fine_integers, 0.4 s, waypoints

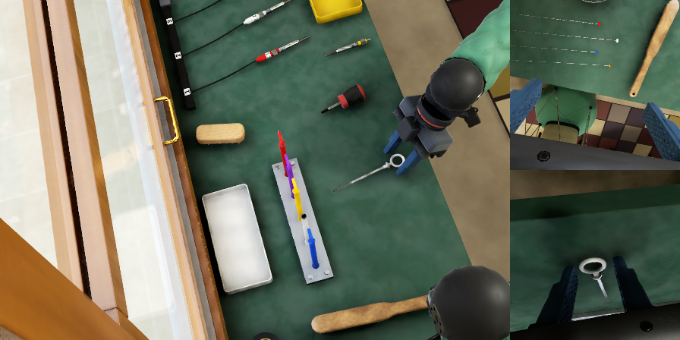R 598 -526 17, 49 8 -87, -16 99 0, 40. L 677 -101 303, 0 0 -100, 0 -100 0, 110. Camera 856 86 1311, 0 -46 -89, -96 24 -13
59821,-52556,1742,-2146,26117,565,3963,67742,-10137,30327,-31379,-11,8,11000

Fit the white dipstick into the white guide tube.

59798,-52554,1727,-2131,26083,545,0,67731,-10122,30341,-31375,-14,18,11000
